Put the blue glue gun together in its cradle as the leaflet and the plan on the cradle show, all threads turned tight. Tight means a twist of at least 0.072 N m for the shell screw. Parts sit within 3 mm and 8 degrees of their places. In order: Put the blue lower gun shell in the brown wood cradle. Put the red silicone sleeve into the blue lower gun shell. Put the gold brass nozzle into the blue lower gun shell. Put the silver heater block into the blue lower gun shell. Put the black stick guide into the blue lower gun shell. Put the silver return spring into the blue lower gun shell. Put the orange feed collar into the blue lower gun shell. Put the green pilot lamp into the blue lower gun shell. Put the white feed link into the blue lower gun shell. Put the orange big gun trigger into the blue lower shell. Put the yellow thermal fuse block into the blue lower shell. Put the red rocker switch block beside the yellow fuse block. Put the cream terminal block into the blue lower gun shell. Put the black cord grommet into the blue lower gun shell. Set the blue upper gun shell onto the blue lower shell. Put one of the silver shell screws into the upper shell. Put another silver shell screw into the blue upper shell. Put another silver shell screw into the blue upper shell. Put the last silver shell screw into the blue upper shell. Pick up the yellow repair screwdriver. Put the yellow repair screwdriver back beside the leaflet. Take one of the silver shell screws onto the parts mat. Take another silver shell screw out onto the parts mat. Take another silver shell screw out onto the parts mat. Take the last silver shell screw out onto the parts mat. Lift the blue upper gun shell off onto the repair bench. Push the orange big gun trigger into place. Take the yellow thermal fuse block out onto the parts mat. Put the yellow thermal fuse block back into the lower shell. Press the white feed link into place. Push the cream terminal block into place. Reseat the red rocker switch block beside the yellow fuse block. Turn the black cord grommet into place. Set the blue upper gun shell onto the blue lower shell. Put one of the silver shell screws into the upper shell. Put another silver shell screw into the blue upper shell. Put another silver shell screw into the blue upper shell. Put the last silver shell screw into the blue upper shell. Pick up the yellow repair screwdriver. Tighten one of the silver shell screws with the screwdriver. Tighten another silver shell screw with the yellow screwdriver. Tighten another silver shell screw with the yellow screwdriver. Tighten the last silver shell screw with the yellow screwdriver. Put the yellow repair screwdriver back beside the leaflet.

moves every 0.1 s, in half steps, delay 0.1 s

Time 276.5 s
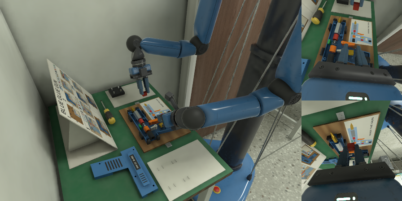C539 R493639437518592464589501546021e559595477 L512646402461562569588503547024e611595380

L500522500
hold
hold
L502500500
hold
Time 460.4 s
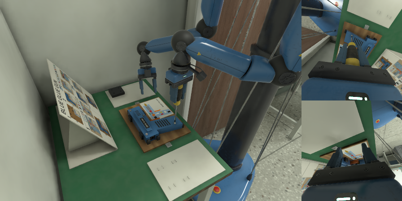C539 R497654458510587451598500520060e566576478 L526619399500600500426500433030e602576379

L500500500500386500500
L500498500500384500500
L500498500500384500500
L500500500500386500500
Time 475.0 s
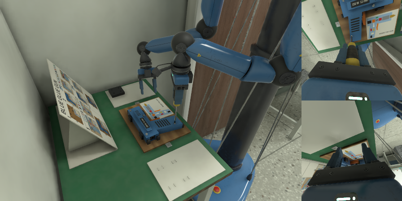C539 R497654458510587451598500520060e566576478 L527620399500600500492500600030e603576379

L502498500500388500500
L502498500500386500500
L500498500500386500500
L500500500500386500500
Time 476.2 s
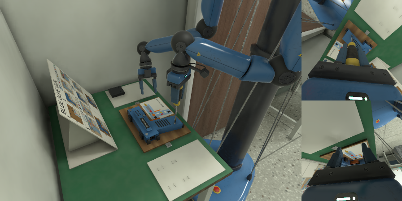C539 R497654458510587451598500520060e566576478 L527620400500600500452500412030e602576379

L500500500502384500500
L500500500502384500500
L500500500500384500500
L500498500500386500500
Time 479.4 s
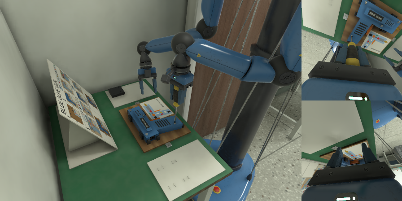C539 R497654458510587451598500520060e566576478 L527621399500600500445500584030e603576379

L500506500500568500500
L500506500500524500500
hold
hold
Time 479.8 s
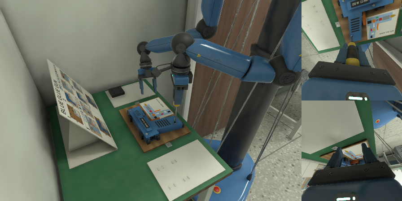C539 R497654458510587451598500520060e566576478 L527621399500600499494501600030e603576379

L500498500
L500492498502494500500
L500492500502452500500
L502496500500408500500
L502498500500388500500
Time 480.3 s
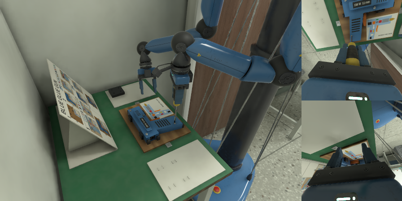C539 R497654458510587451598500520060e566576478 L526620399500600500479500598030e603576379

L500498500500384500500
L500500500500386500500
L500500502500386500500
L500500502500384500500
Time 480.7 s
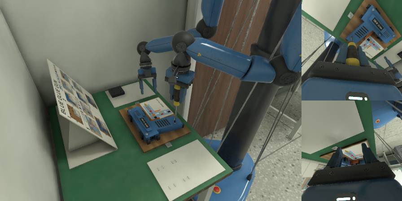C539 R497654458510587451598500520060e566576478 L527620399500600500412500547030e603576379

L500498500500384500500
L500498500500386500500
L500498500500384500500
L500500500502384500500
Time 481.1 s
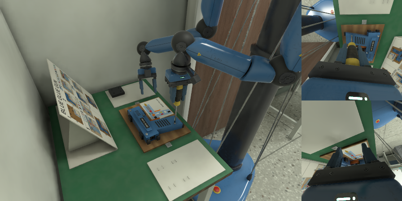C539 R497654458510587451598500520060e566576478 L527620400500600500408500461030e603576379

L500500500502386500500
L500500500500386500500
L500500500500384500500
L500498500500384500500
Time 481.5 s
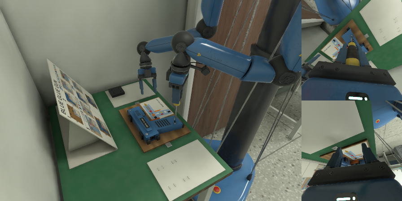C539 R497654458510587451598500520060e566576478 L526620400500600500472500404030e603576379

L500498500500384500500
L500498500500384500500
L500500500502386500500
L500500500502384502500
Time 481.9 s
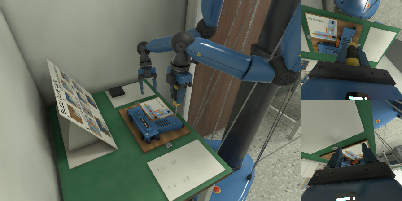C539 R497654458510587451598500520060e566576478 L526620400500600500557500418030e602576379

L502500498500384500500
L502498500500386500500
L500500500500394500500
L500506500500434500500
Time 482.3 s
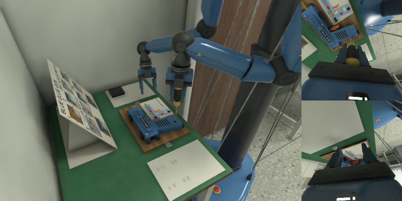C539 R497654458510587451598500520060e566576478 L527620399500600500600500493030e603576379

L500512500500484500500
L500510500500546500500
L500508500500594500500
L500506500500612500500
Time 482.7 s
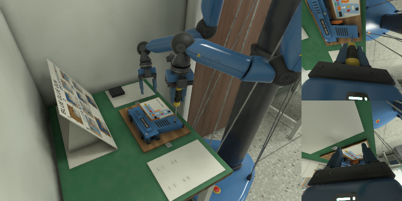C539 R497654458510587451598500520060e566576478 L526621399500600500600500506030e603576379

L500506500500616500500
L500506500500618500500
L500506500500618500500
L500506500500618500500
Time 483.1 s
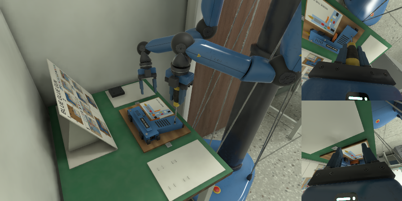C539 R497654458510587451598500520060e566576478 L526621399500600500569500428030e603576379

L500506500500618500500
L500506500500616500500
L500506500500618500500
L500506500500618500500
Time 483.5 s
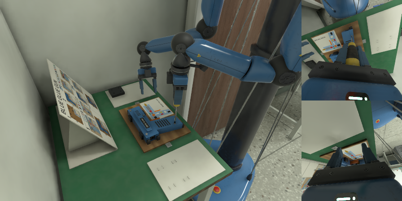C539 R497654458510587451598500520060e566576478 L526621400500600500488500401030e603576379

L500506500500618500500
L500506500500618500500
L500506500500616500500
L500506500500618500500
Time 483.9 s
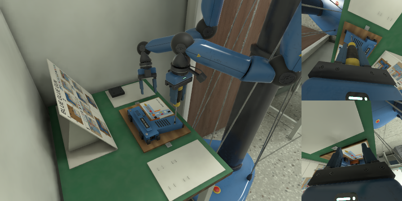C539 R497654458510587451598500520060e566576478 L526621400500600500415500447030e602576379

L502506500500618500500
L502506500500616500500
L500506498500618500500
L500506498500618500500
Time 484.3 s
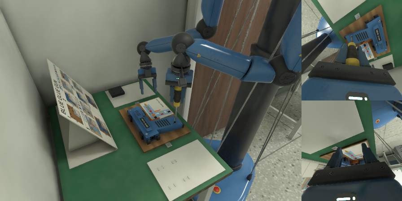C539 R497654458510587451598500520060e566576478 L527621400500600500405500532030e603576379

L500506500500618500500
L500506500500616500500
L500506500500608500500
L500506500500568500500
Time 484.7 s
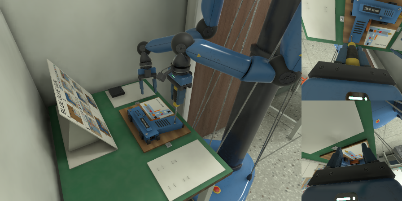C539 R497654458510587451598500520060e566576478 L527621399500600500465500594030e603576379

L500506500500526500500
hold
hold
L500498500
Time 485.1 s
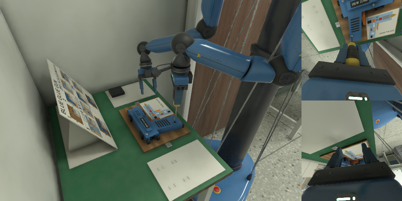C539 R497654458510587451598500520060e566576478 L527621400500600499495501600030e603576379

L500492500502492500500
L500492500502452500500
L500496500500408500500
L502498500500388500500
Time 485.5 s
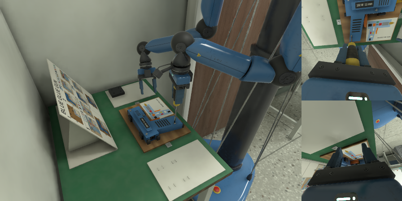C539 R497654458510587451598500520060e566576478 L526620399500600500469500595030e603576379

L502498500500384500500
L500498500500384500500
L500500500500386500500
L500500500500386500500
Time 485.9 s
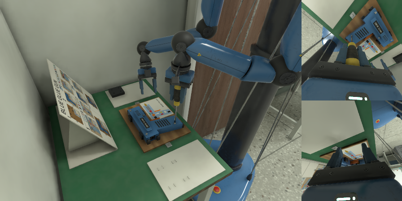C539 R497654458510587451598500520060e566576478 L527620399500600500407500536030e603576379

L500500500500386500500
L500498500500384500500
L500498500500384500500
L500500500500384500500
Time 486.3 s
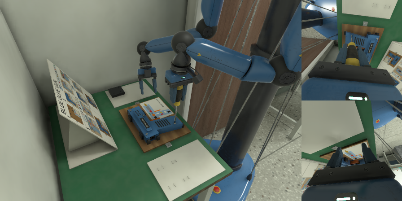C539 R497654458510587451598500520060e566576478 L527620399500600500413500451030e603576379

L500500500502384500500
L500498500502386500500
L500498500500386500500
L500500500500384500500
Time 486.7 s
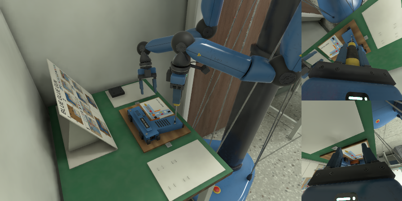C539 R497654458510587451598500520060e566576478 L526620399500600500483500401030e603576379

L500500500500384500500
L500500500500386500500
L500498500500384500500
L500498500502384500500
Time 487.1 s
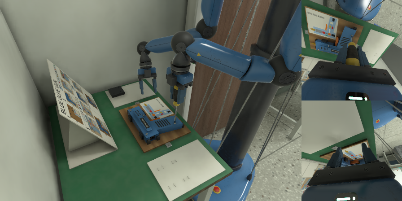C539 R497654458510587451598500520060e566576478 L526620399500600500566500425030e602576379

L500498500502384502500
L502500500500384500500
L502502500500394500500
L500506500500434500500
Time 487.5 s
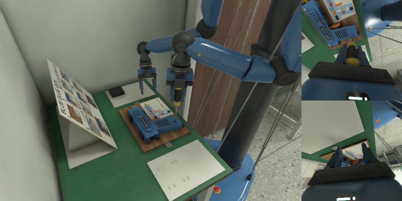C539 R497654458510587451598500520060e566576478 L527620399500600500600500503030e603576379

L500512500
L500510500
hold
L500508500500500500500
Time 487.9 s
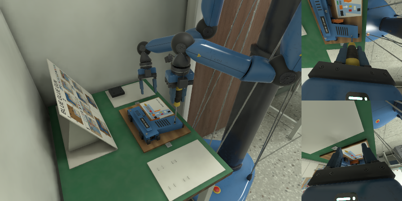C539 R498654458510587451598500520060e566576478 L527621399500600500597500522030e603576379

hold
hold
L500508500500548500500
L500508500500594500500
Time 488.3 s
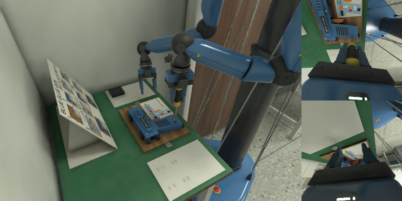C539 R497654458510587451598500520060e566576478 L526621399500600500598500518030e602576379

L500506500500610500500
L500506500500610500500
L500506500500610500500
L500506498500610500500
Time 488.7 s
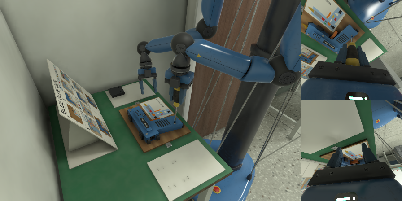C539 R497654458510587451598500520060e566576478 L526621400500600500580500440030e602576379

L500506498500612500500
L500506500500612500500
L500506500500610500500
L500506500500610500500
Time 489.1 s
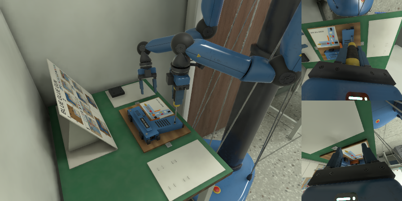C539 R497654458510587451598500520060e566576478 L526621400500600500509500400030e603576379

L500506500500612500500
L500506500500606500500
L500506500500580502500
L500506500500552502500
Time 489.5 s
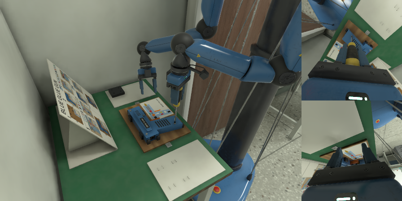C539 R497654458510587451598500520060e566576478 L526621400500600500436500423030e602576379

L500506500500538500500
L500506500500536500500
L500506500500536500500
L500506500500536500500
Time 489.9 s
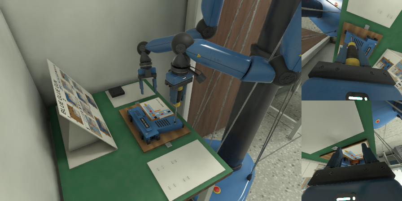C539 R497654458510587451598500520060e566576478 L527621400500600500416500445030e603576379

L500506498500536500500
L500506498500536502500
L500506500500536502500
L500506500500536500500
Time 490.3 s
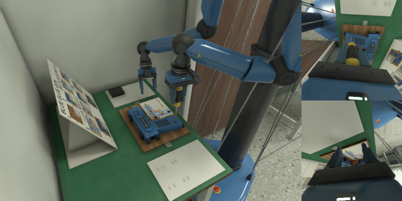C539 R497654458510587451598500520060e566576478 L527621400500600500405500469030e603576379

L500506500500536500500
L500506500500536500500
L500506500500536500500
L500506500500536500500
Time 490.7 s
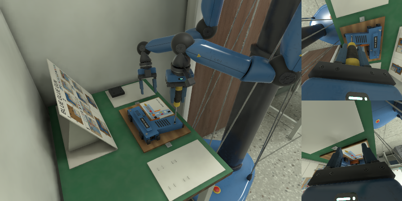C539 R497654458510587451598500520060e566576478 L527621400500600500400500495030e603576379

L500506498500538500500
L500506498500538500500
L500506500500536500500
L500506500500536500500
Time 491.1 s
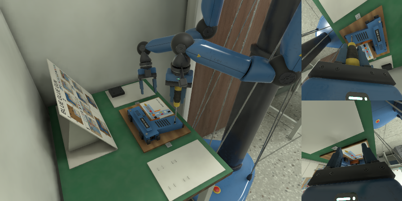C539 R497654458510587451598500520060e566576478 L527621400500600500403500522030e603576379

L500506500500536500500
L500506500500536502500
L500506500500538502500
L500506498500538500500
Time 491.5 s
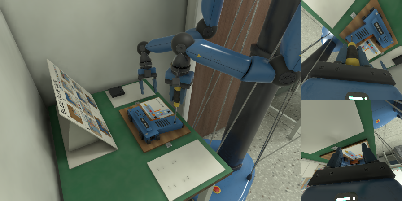C539 R497654458510587451598500520060e566576478 L527621400500600500412500547030e603576379

L500506498500538500500
L500506500500536500500
L500506500500528500500
L500506500500518500500
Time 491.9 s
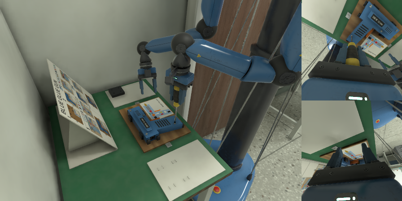C539 R497654458510587451598500520060e566576478 L527621400500600500426500567030e603576379

L500500500500492500500
L500500500500488500500
hold
hold
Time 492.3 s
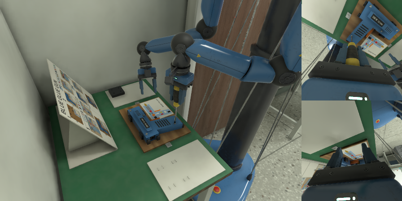C539 R497654458510587451598500520060e566576478 L527621399500600500425500566030e603576379

hold
L500502500500516500500
L500504500500532500500
L500504500500536500500
L500504500500538500500
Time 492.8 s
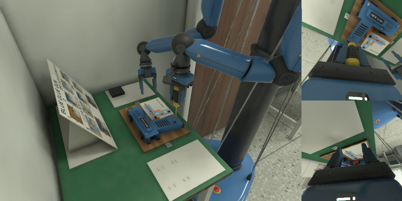C539 R497654458510587451598500520060e566576478 L527621400500600500433500574030e603576379

L500504500500538500500
L500504500500536500500
L500504500500524500500
L500504500500512500500
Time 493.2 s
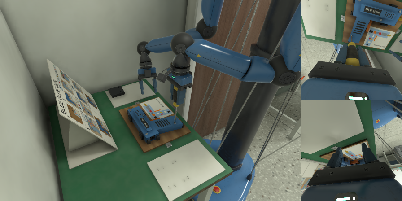C539 R497654458510587451598500520060e566576478 L527621400500600500454500589030e603576379

hold
hold
L500504500500496500500
L500504500500488500500
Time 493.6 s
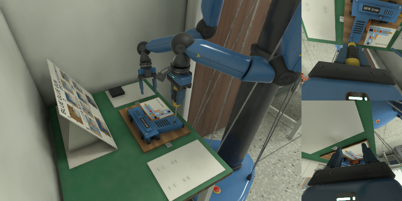C539 R497654458510587451598500520060e566576478 L526621400500600499457501590030e602576379

L500496500500480500500
L500490498500480500500
L500490500500488500500
hold
